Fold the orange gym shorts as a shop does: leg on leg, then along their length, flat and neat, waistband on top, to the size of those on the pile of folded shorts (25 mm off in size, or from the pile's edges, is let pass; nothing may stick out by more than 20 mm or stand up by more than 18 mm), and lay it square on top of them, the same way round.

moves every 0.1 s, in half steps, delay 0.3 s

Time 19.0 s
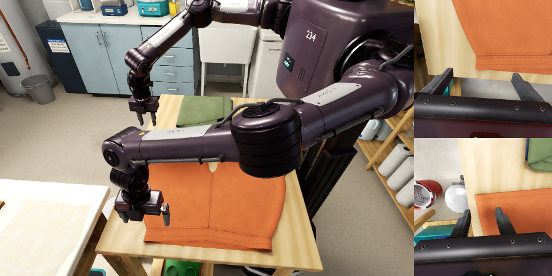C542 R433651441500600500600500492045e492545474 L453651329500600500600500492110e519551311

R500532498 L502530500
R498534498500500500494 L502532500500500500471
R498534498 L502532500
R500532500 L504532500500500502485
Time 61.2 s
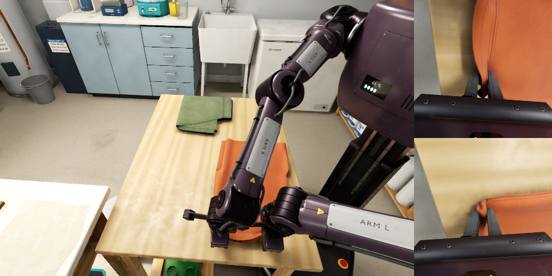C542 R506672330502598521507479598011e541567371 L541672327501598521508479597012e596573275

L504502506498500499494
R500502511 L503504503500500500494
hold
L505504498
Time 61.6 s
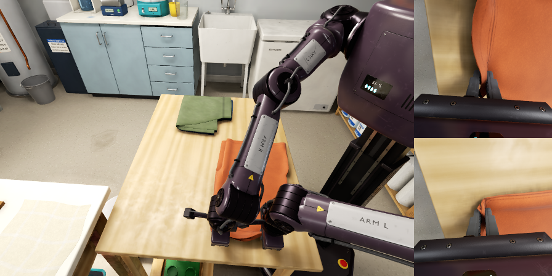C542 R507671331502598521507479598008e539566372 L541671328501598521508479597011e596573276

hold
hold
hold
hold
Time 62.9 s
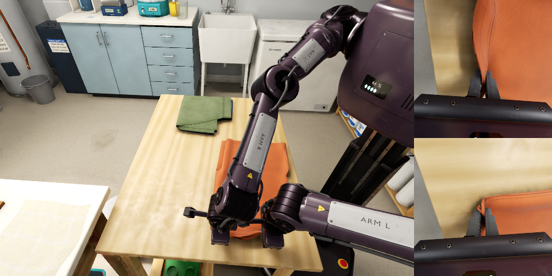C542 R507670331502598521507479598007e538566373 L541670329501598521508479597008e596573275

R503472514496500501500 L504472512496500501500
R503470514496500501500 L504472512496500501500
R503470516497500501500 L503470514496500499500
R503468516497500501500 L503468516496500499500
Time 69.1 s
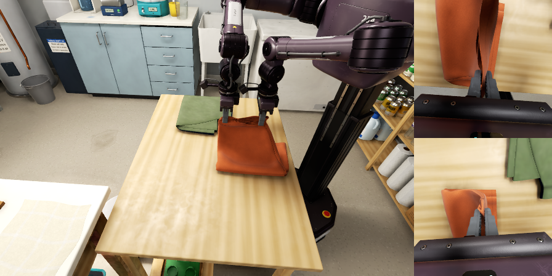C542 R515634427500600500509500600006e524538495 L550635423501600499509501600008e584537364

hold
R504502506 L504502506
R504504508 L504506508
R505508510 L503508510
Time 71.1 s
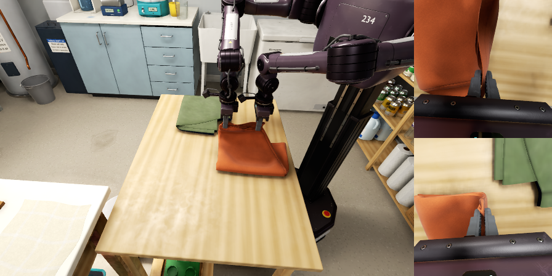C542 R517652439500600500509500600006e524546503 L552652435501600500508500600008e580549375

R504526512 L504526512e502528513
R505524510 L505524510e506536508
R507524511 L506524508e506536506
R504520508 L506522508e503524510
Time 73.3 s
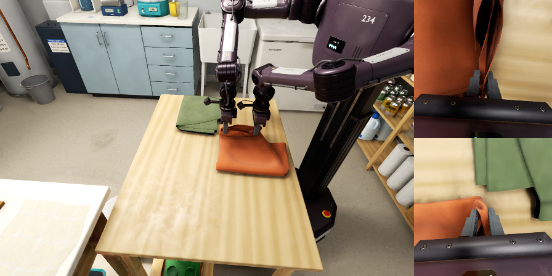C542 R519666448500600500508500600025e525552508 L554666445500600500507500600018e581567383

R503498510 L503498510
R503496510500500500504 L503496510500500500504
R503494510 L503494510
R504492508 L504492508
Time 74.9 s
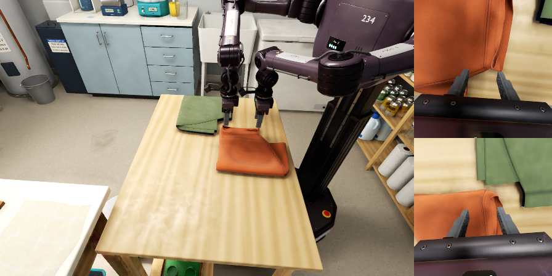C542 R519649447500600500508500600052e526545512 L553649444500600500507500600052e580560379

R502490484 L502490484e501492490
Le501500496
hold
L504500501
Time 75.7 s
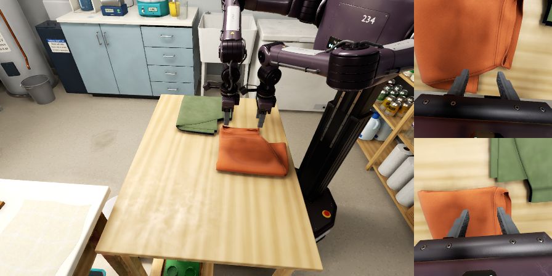C542 R518643440500600500508500600052e525542506 L553644437500600500507500600052e581552373

R506500458504500501500 L515498458504500499500e515480457
R506500451506500500500 L517500453506500500504
R505500449506500500500 L520502448506500500500
R506502447504500499504 L521502446504500499505
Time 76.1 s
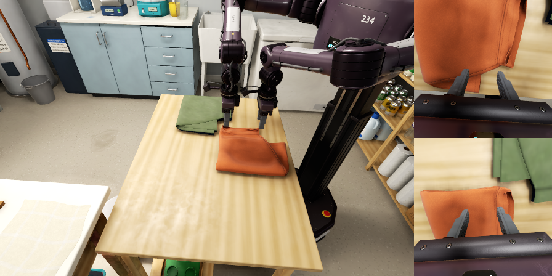C542 R518643437500600501508499600052e524542502 L554644433500600501507499600052e581550369

R507504445504500499500 L521504446506500500500
R506506447506500500500 L521506446506502500500
R506508447508500501500 L521510446506502500500
R506510447506500500504e517500421 L519512447507500498504
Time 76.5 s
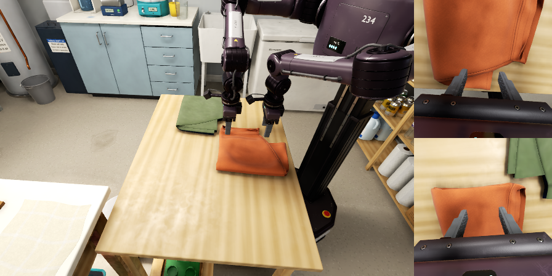C542 R519644426501600505508495600058e523543489 L557644422500600505507495600058e587548357

R506512453506500500500 L518514449507500498500e539500456
R503512456506500502500 L518514455506500500500
R505516461506500500500 L516516459506500500500
R507520468506500500500 L513520464506500500500
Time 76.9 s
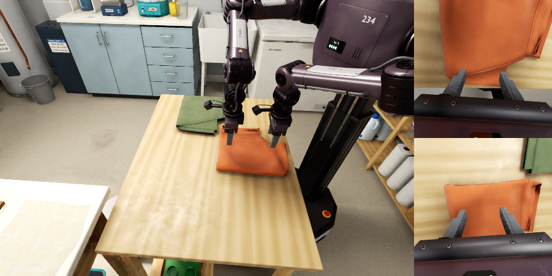C542 R520646414501599510508489599062e526544472 L561646410501599510508490599062e596549345

R504518472504500501500 L511520470506500500500
R504518478502500501503 L509520474503500499503
R502518482502500501500 L508518477
R503518486 L507516481500500500500
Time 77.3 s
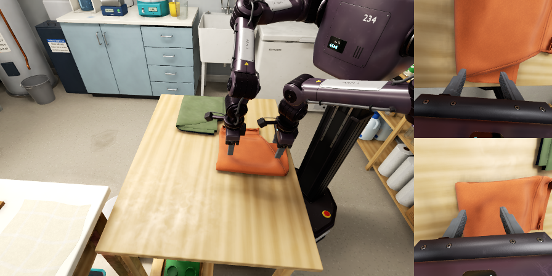C542 R520650405501599516508484598062e531547459 L564650401501599516508484598062e604550336

R503516491 L507514487
R502512494 L505512491
R501506498 L501508496
R502500501
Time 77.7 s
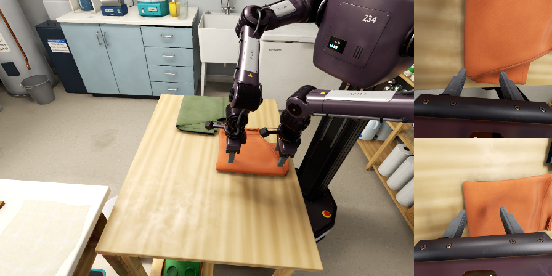C542 R520655400501598517508483598065e536551451 L566655395501599517508483598064e608552333

L501498503
hold
hold
hold
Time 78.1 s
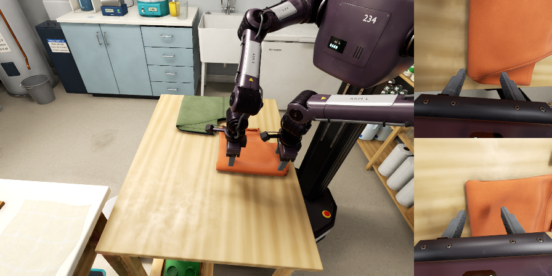C542 R520656398501598517508483598065e537553450 L566657393501598517508483598065e609553333

hold
hold
R500498506 L498498506
hold
hold
R502500505
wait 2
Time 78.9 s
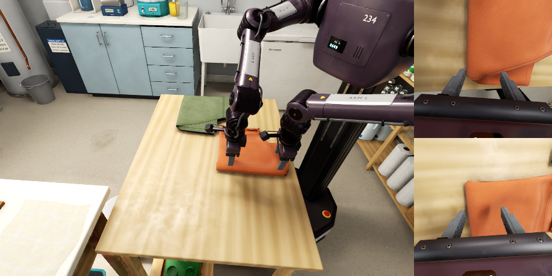C542 R520656399501598517508483598065e536553450 L566656394501599517508483598065e609553333

R502502501 L502504501
R502508501 L502510501
R502514501 L500514500
R501516503 L497516501
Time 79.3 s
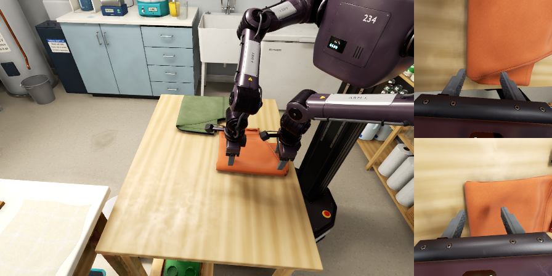C542 R520657399501599517508483598065e536553451 L566656394501599517508483598065e609553333

R501518503 L499518502e492504506
R501522503500498500500 L500522500
R501522503 L501522498500498500500
R502520501 L500520500
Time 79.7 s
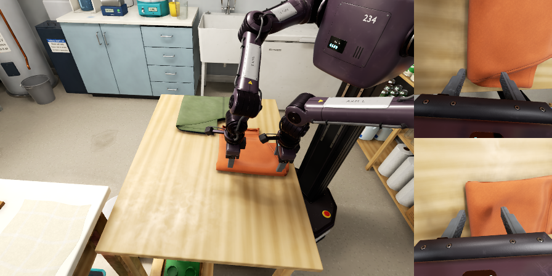C542 R520659399501599517508483598065e537555449 L566660394501599517508483598065e608555334

R502520501 L500520500
R502518501 L500520500
R502514501 L500516500
R503512503 L500512500
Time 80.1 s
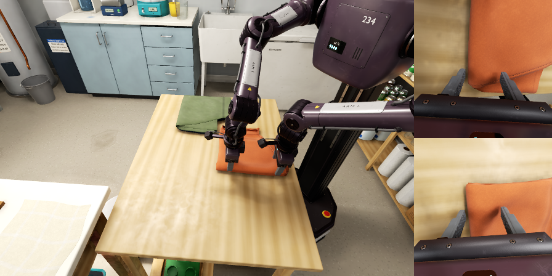C542 R520665398501598517507483598065e539558448 L565665393501598517507483598065e607557335

R501506503 L501506503
L501502503
hold
hold
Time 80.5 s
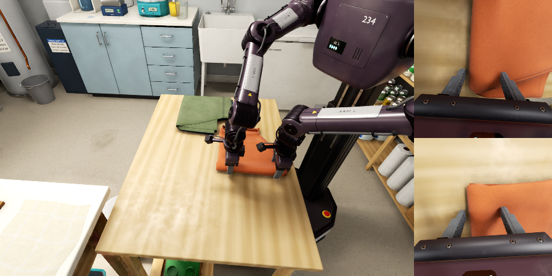C542 R520668398501598517507483598065e541561446 L565668393501598517507483598065e607559335

R502500505
hold
R502502505 L501502503
R502504505
L501502503
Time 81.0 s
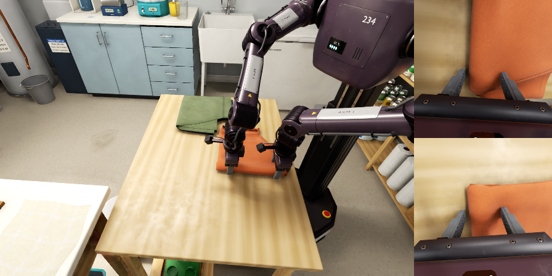C542 R520669398501598517507483598065e541562446 L565669393501598517507483598065e607560336

R503500503
R503502503 L501502503
L501502503
R501502504 L501502503
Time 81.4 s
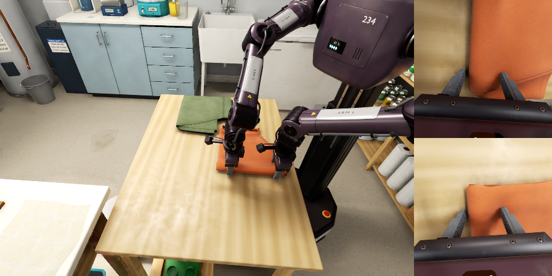C542 R520670398501598517507483598065e541562446 L565670393501598517507483598065e607560336

R501502504
L501502503
R503500503 L501504503
R503502503 L501504503
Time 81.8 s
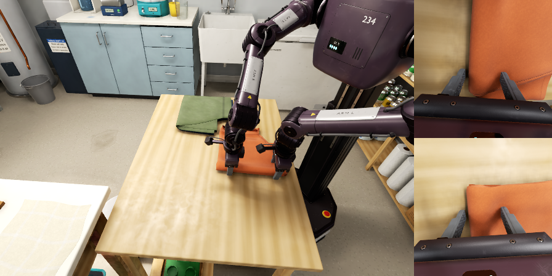C542 R520670398501598517507483598065e542563446 L565670393501598517507483598065e607560336

R501502504 L501504503
L501504504
hold
R501502504501500498500
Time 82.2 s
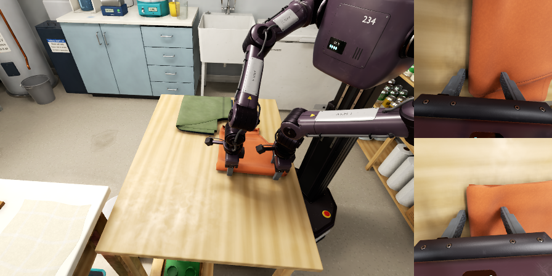C542 R520671398501598517507483598064e542563446 L565671393501598517507483598065e606561336

hold
L501504503
R501502504500500500495 L503504503502500501495
R502502507502500501500 L502504505
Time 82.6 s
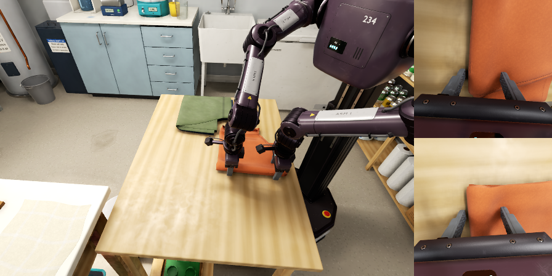C542 R520671398501599517507483598064e542563446 L565671393501599517507483598065e606561337

R501502509504500501490 L502504507504500499490
R500502511 L503504510
R502504513504500499485 L504502514506500500488
R503502516506500500500 L504502514507500498500
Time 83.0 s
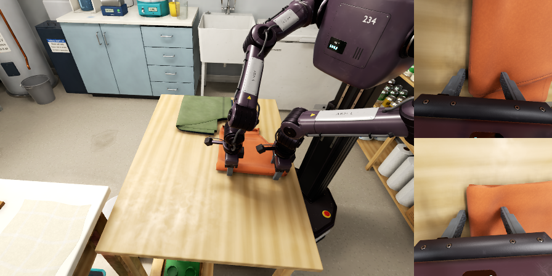C542 R520671398502599517507483598065e542563446 L565671393501599516507484598065e606561336

R504502514506500500492 L502500513507500498493
R503502516 L502502513
R503500516506500500496 L501502509506500500496
R501500515507500498500 L500502511
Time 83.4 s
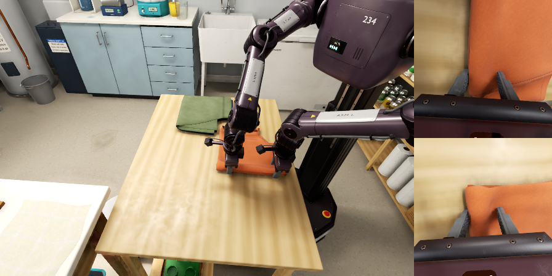C542 R520671399501598519507481598051e543564445 L565671394501598519507481598051e607562336

R502502511507500498494 L501502509506500500494
R502502513506500500500 L502500511506500500500
R504502514504500501495 L503500510506500500495
L501502509
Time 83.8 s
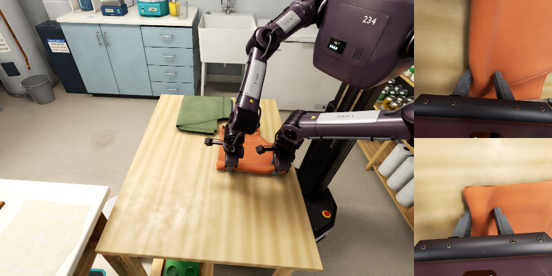C542 R520671400502597523507477597040e545565443 L565671395502597522507478597041e607562336

R504500514503500499494 L501500509500500500495
R503500516 L500500511500500500500
R502498513500500500494 L501500509500500500494
R502500513 L502500507
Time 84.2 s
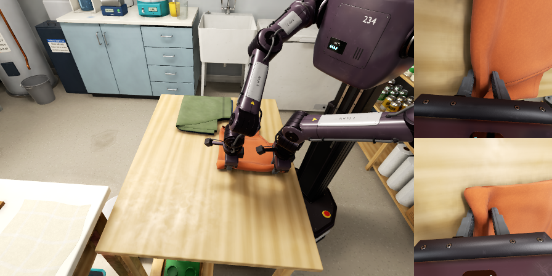C542 R520671401502597525507475597031e546565442 L565671396502596526507474596031e609563335

R502500511500500500494 L502502507500500500493
R502500511 L502502507
R502500511500500500494 L504502508500500500493
R502500511 L503500510
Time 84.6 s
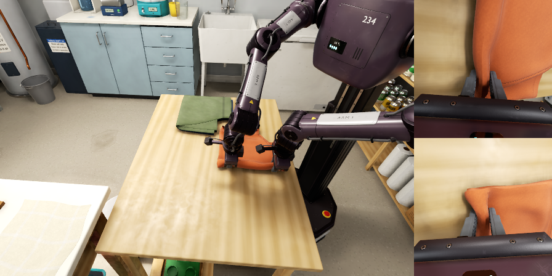C542 R520671403502597526507474596022e545565443 L565671398502596526507474596023e608563336

R502500511500500500492 L503502510498500499492
R501502509500500500493 L502502507499500497492
R501504509
R502502507 L503504503
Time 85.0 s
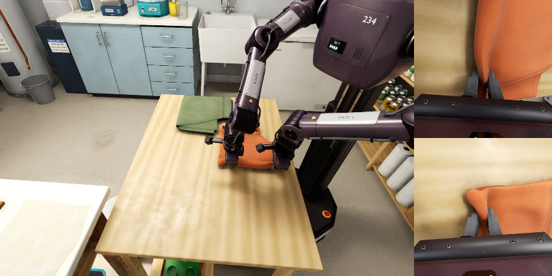C542 R521671404502597526507474596015e543564444 L565671399501596527507473596016e608563336

R502502505500500500495 L505504504500502500494
hold
L504504501498500499495
L504504501498500499495
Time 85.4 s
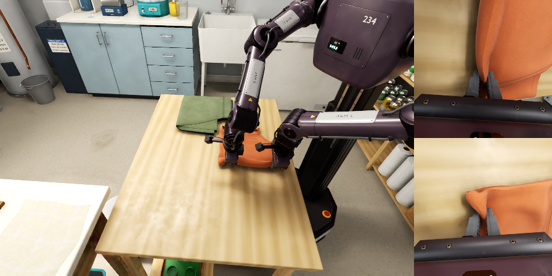C542 R520671405502597526507474596011e543564445 L565671400502596526507474596012e607563336

R502504505 L504506501500500500495
hold
L506504500499500497500
hold
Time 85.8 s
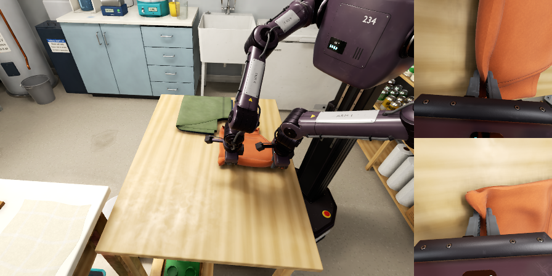C542 R520671405502596526507474596009e543564445 L565670400501596526507474596011e607563336

R502502505 L504504501
hold
R502504505
hold
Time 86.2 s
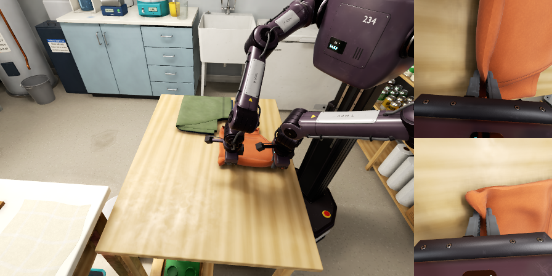C542 R520671405502596526507474596009e543564445 L565670400501596527507473596011e608563336

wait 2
R502500507 L504500501
R502494507498500499500 L505496504498500499500
R501490509 L505492504
R501488509497500501500 L502488505496500499500
R501484509496500501500 L502484505496500501500
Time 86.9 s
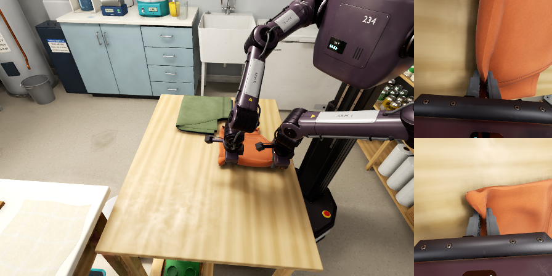C542 R521670405502596526507474596009e543564445 L565670400502596527507473596010e608563336

R500480511 L504482508496500501500
R500478511497500501500 L503480510
R501478509497500501500 L501480509496500499500
R500476511496500501500 L501478509496500501500
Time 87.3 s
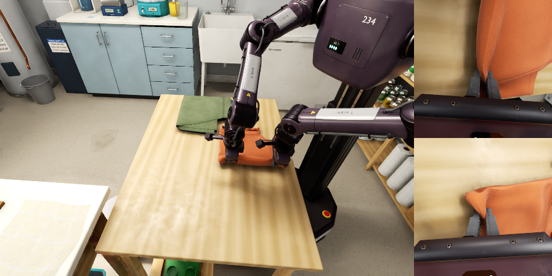C542 R521668406502597524507476597009e539561449 L565668401502597525507475597010e607562336

R500474511496500501500 L501476509496500501500
R500474511496500501500 L503474510
R500472511 L502472511496502499500
R500470511496500501500 L500472511496500501500
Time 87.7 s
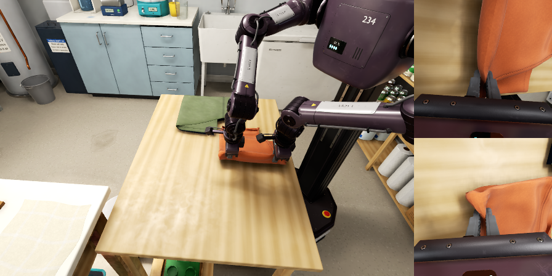C542 R521664407502597522507477597009e535557454 L565664402502597523507477597010e606560336

R500468513 L502470511496500501500e487480508
R502468513496500499500 L502468511496500501500
R500466513496500501500 L502468511494500498500
R500466513496500501500e490470518 L502468513496500499500
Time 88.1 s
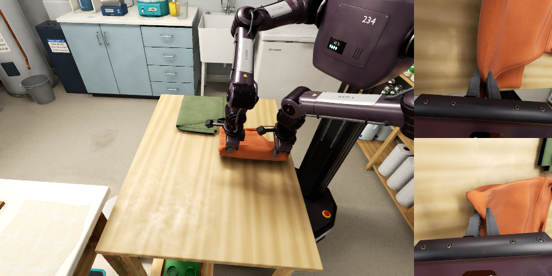C542 R521658409501598519507480598009e531552460 L565658404501598520507480598010e604557337

R500464513496500501500e492460516 L502466513496500501500
R502462513496502501500e493464521 L504464514496500501500
R502462513496502501500 L504462514494500500500
R501462515496500501500 L502462513
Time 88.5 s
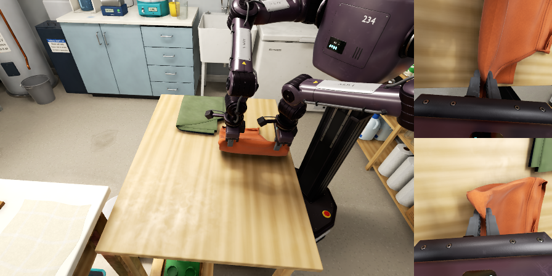C542 R520650412501599516507484599009e528547466 L565650407501599516507484598010e602553339

R499460515 L502462513496502501500
R500460513496500501500 L502462513496500501500
R500460513496500501500e498470523 L504462514494500500500
R501458515496500501500e502462518 L504460514e485460520
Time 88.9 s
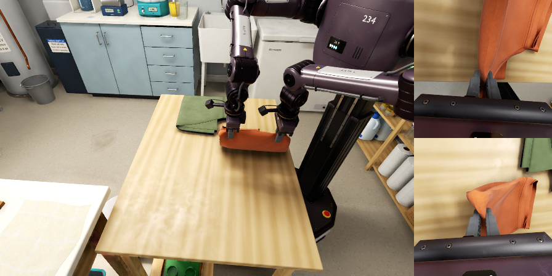C542 R520642415501599512508488599009e526540472 L565642409501599513507487599010e599549341

R502458513496500501500e503464522 L504460514496500499500e485448520
R502458513496500501500 L504460514496500499500e489456519
R502460513496500499500 L504460514496500501500
R499460515496500499500 L502460513496500501500e491466518
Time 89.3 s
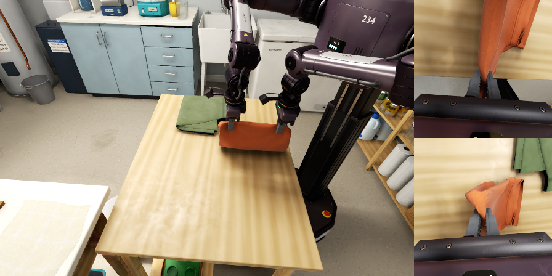C542 R520634418501600509507491599009e526533478 L565634412500600509507491599010e596542344

R500460513 L502462513496500499500e492454523
R500460513497500501500 L502464513496500499500e495456521
R502462513496500501500e506474519 L504464512496500501500e497460520
R502464511e509466516 L504464512e499458521
